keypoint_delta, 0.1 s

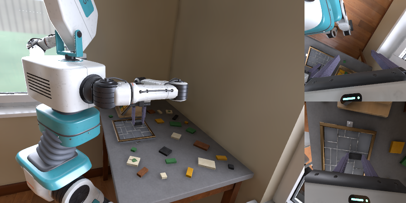R -44 499 943, 1 100 0, 93 -1 36, 51. L -440 276 1013, 0 100 0, -84 0 54, 128. Base. Camera 548, 3 35 94, 100 -9 0

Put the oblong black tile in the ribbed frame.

R500502500509500503493500496 L500500500 B500500500
